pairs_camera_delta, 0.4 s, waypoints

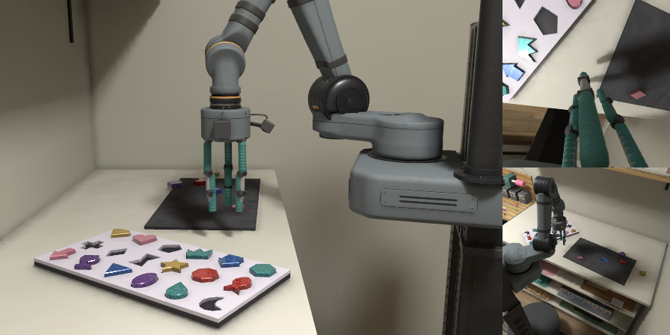R -52 74 1103, 0 98 20, -83 -11 55, 47. Base. Camera 1197, 0 -98 -20

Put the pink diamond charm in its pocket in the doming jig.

position x=+16 y=-22 z=+159 rotation rx=+0.5 ry=+9.9 rz=+1.8 grip=-1 | base forward=+0 left=+0 turn_left=+0.0
